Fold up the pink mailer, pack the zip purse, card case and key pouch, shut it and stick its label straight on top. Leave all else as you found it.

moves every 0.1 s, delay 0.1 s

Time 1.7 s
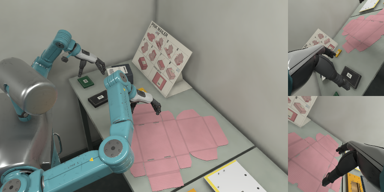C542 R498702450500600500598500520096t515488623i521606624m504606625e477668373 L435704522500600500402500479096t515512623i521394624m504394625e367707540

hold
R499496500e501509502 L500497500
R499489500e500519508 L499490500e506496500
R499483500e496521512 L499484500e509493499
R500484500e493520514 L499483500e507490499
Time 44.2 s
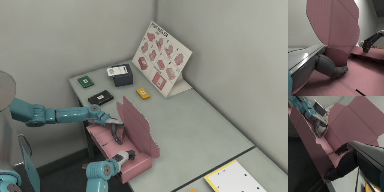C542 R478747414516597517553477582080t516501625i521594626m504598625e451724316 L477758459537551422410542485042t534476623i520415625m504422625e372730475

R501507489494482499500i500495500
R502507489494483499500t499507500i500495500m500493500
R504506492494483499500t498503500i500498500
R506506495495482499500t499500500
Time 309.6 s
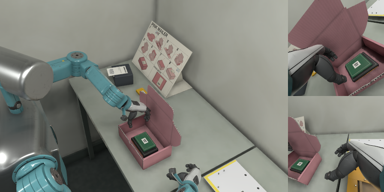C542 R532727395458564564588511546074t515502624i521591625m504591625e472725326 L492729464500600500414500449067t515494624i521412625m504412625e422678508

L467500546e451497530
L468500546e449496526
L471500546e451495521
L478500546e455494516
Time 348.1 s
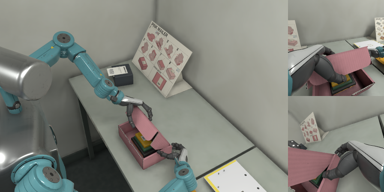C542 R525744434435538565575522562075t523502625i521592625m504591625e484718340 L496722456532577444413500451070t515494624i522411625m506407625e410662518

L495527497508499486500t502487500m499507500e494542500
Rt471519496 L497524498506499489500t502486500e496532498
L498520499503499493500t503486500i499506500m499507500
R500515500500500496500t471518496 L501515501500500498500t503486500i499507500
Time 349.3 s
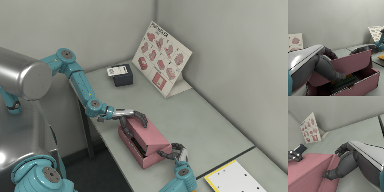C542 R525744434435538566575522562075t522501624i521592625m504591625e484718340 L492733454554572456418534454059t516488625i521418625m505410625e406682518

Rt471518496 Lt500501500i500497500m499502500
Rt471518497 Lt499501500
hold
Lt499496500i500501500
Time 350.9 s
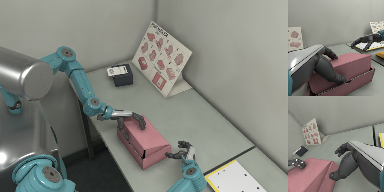C542 R531733426436541565576519563070t507507624i521592625m504591625e487712334 L489734452546575452416520451069t515494624i521415626m505404626e406680518

L500508501493500514500e507483499
L500509500492500516500t500492500i500502500m498511500e509481498
L500510500492499515500t501491500m498512500e508484497
L500507501493499512500t500504500i500495500m498507500
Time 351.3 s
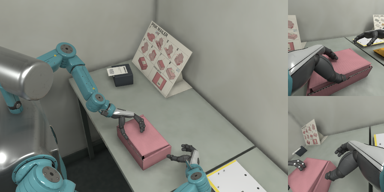C542 R534733422436541565576519563074t514503625i521592625m504591625e488712333 L488736451535576446414505450066t515492624i521418626m507403625e408674518

L500500502
R500501500 L499498501m498503500
L500498501501499501500m498503500
Lm499501500
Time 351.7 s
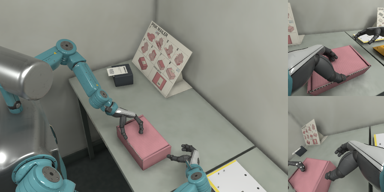C542 R534733422436541565576519563074t514503625i521592625m504591625e488711334 L487736451526576440414489450064t515492625i521414626m504413625e409670518

L501500500500500500500m500499500
hold
L500501501
hold
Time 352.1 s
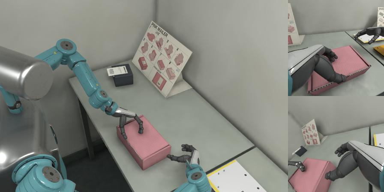C542 R534733422436541565576519563074t514503625i521592625m504591625e488711334 L487736451526576441414490450064t515493624i521413626m504414625e409670518

R500500500
R499499500 L500503499
L499505499500500501500
L499502499
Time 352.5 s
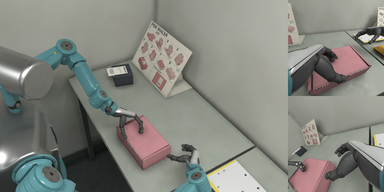C542 R534732422436541565576519563074t514503625i521592625m504591625e488711333 L487736451526576441414490449064t515493624i521413626m504414625e409670518

L498496500500500500500
L497485501501500497500
L497475503503500496500
L497477502503500496500e494487503
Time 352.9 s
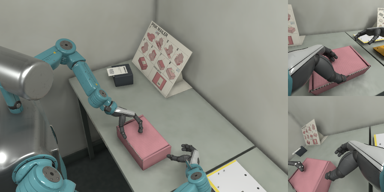C542 R534733422436541565576519563074t514503625i521592625m504591625e488711333 L486735451526576441414490449065t515493624i521413626m504413625e408669519

L498485501e496490502
L499493501500500499500e498495501
hold
L500500500
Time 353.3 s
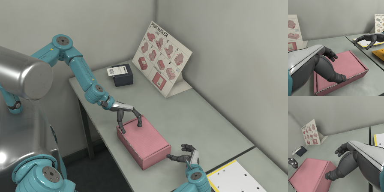C542 R533733422436541565576519563074t514503625i521592625m504591625e488711333 L485727452530577443414496449065t515493624i521413626m504413625e406665520

hold
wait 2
R499500499 L499500499
R499499499 L499499499
hold
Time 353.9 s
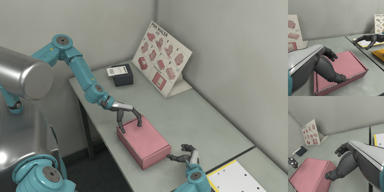C542 R533732422436541565576519563074t514503625i521592625m504591625e488712333 L485726452530577443414496449065t515493624i521413626m504413625e406665520

hold
Ri500498500m500499500
R505497497501500497500t501505500i500492500m500494500
R510493494503499493500t501511500i500487500m500488500
R516489490505498490500i500487500m500488500
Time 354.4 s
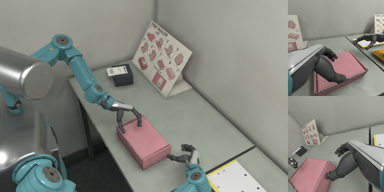C542 R533732422436541565576518563073t514503625i521591625m504591625e488711333 L485726452530577443414496449065t515493624i521413626m504413625e406665520

R519487488507498487500t500510500i500487500m500488500
R521485488507498486500t500510500i500489500m500488500
R521485488507498486500t500509500i500496500m500495500
R521485488507497485500t500508500i500496500m500495500
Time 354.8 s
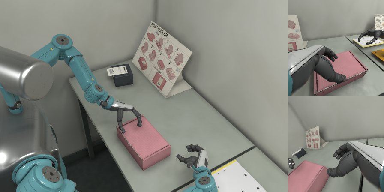C542 R542726417443547567575498566042t515516625i521573625m504574625e489710334 L485726452530577443414496449065t515493624i521413626m504413625e406665520

R521486487507497485500t500505499i500495499m500497499
R521486487507498486500t500501500i500499500m500498500
R521486488507498487500t500504499i500499500m500499500
R517489491505498489500t501512497i499495499m500497499
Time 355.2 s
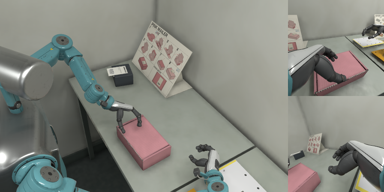C542 R551720411451551571570475567030t515524624i521568625m504569625e492706337 L485726452530577443414496449065t515493624i521413626m504413625e406665520

R511493494503499492500t500502500i499500500m500499500
R506496496502500496500t500497501i500502501
Rm500502501
hold
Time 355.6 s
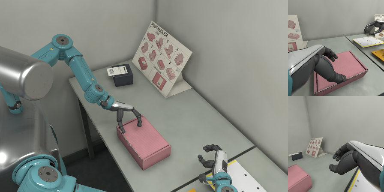C542 R557717408456553573565463566023t516529623i521566624m504568625e495701340 L485726452530577443414496449065t515493624i521413626m504413625e406665520

Rm500501500
B499501500
B492506501
L499500500 B481515502
L497499500 B470523503
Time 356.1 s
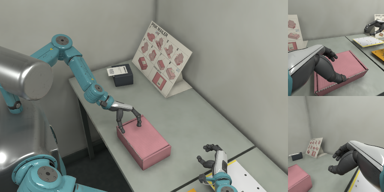C542 R556717409456552573565463566030t515524625i521569626m504570625e494701341 L484727452530577443414496449065t515493624i521413626m504413625e404665520

B466525504
B470522504
B481514502
hold
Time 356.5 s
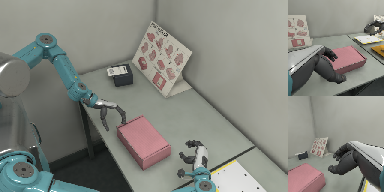C542 R538716413455553572564463567030t515524625i521569626m504570625e477701344 L465726456531576444415496448065t515493624i521413626m504413625e386665523

hold
hold
hold
hold
